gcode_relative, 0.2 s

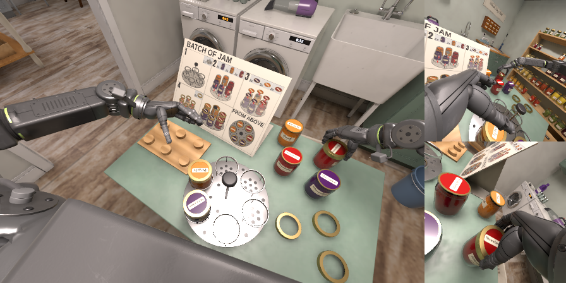R 546 -264 100, 0 -1 -100, 67 74 -1, 66, tips 10 -3 105, 18 75 106, 4 76 106, -11 73 102, -23 74 92. L 377 180 232, -49 -80 -34, -85 52 -1, 81, tips 13 11 103, 18 -85 105, 3 -89 106, -11 -90 103, -23 -85 87. Base. Camera 120 23 599, 54 17 -82, 30 -95 0

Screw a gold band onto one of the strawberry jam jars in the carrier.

T1 G91 G1 X1.5 Y0.4 Z0.2 A0.2 B0.0 C-16.5 S51.0
T1 M100 (thumb) 1.1 -0.5 0.3
T2 G91 G1 X0.1 Y0.4 Z-0.1
